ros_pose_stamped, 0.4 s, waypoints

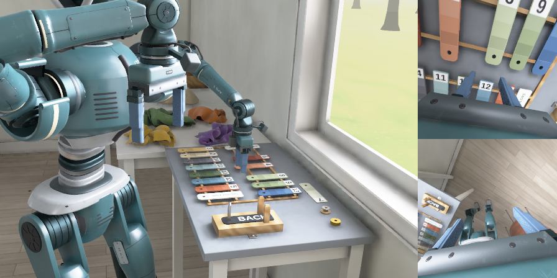R 376 -179 412, 0 0 -100, 0 -100 0, 110. L 202 509 58, 1 0 -100, 70 -71 0, 52. Base. Camera 869 -810 668, -49 81 -33, 85 53 3
right_pose: {position: {x: 0.3765, y: -0.1790, z: 0.4118}, orientation: {x: -1.000, y: 0.000, z: 0.000, w: 0.001}}
right_gripper: {position: 0.1100}
left_pose: {position: {x: 0.2023, y: 0.5086, z: 0.0581}, orientation: {x: -0.925, y: -0.379, z: -0.003, w: 0.000}}
left_gripper: {position: 0.0520}
base: {forward: 0.0000, left: 0.0000, turn_left: 0.000}

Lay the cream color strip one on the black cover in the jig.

right_pose: {position: {x: 0.3765, y: -0.1789, z: 0.4120}, orientation: {x: -1.000, y: 0.000, z: 0.000, w: 0.000}}
left_pose: {position: {x: 0.1276, y: 0.6430, z: 0.0563}, orientation: {x: -0.926, y: -0.378, z: -0.004, w: 0.002}}
base: {forward: -0.0001, left: 0.0000, turn_left: 0.000}
